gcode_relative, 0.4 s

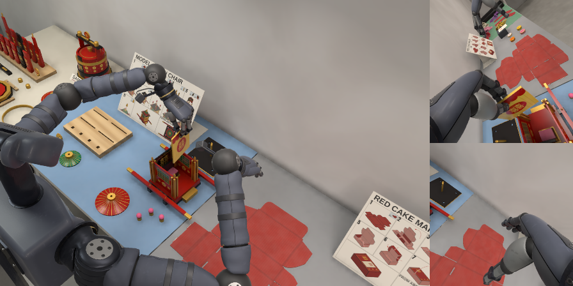R 540 -300 372, 0 0 -100, 100 0 0, 96, tips 15 -12 123, 21 106 124, 4 106 125, -13 107 122, -28 104 102. L 598 0 339, 0 -7 -100, -8 99 -7, 0, tips 15 -39 125, 24 -55 125, 7 -54 126, -10 -43 56, -22 -42 51. Camera -124 -688 1353, 55 41 -73, 64 -77 6

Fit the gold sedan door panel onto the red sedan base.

T2 G91 G1 X-1.8 Y-19.5 Z-35.4 A-0.3 B0.0 C-5.1 S0.5
